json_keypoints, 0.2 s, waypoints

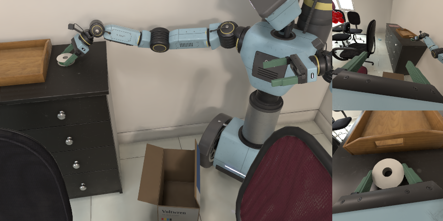R 500 -832 816, 68 -44 -59, -55 -84 0, 77. L 396 83 1042, 55 -80 -24, -83 -54 -12, 110. Camera 1259 288 1614, -61 -43 -66, -58 82 0
{"right": {"points": [418.8, -779.0, 887.0, 526.6, -790.9, 816.3, 473.4, -872.4, 815.8]}, "left": {"points": [329.4, 178.8, 1070.3, 341.6, 47.7, 1034.4, 449.8, 118.0, 1049.6]}}

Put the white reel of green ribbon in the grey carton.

{"right": {"points": [416.4, -778.3, 899.0, 523.4, -791.6, 828.4, 471.9, -870.3, 827.8]}, "left": {"points": [329.4, 178.8, 1070.4, 341.5, 47.7, 1034.4, 449.8, 118.1, 1049.6]}}
